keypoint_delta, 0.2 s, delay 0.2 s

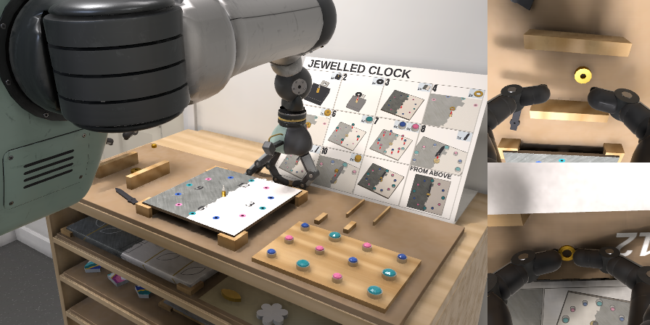R 98 453 1007, 0 100 1, -83 -1 56, 9, tips 0 -15 129, 23 102 129, 0 11 131, -23 102 129. L -296 372 1094, 0 100 1, 59 0 81, 32, tips 0 26 129, 23 -100 131, 0 -24 131, -23 -102 130. Base. Camera 465, 0 36 93, 100 1 0

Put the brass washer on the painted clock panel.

R500486500492501504507501494t500504498i500490508m500495498r500490508 L500500500498500497503500504t500500500i500497497m500500500r500498499 B500500500
